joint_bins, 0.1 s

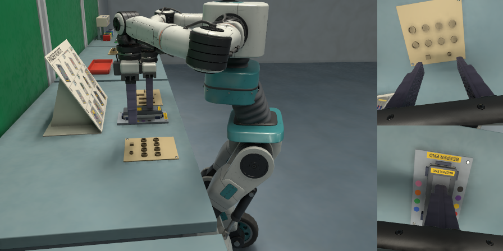R joints 91 -2 -96 95 -90 84 -102, 340 91 857, 1 0 -100, -33 94 0, 0. L joints 78 92 -70 131 -84 96 -120, 301 374 918, 0 0 -100, -33 94 0, 64. Torso joints 316. Base. Camera -32 1239 1252, 18 -91 -37, -98 -19 2

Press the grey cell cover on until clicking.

128 128 128 128 128 128 128 0 128 128 128 128 128 128 128 127 128 128 128 128
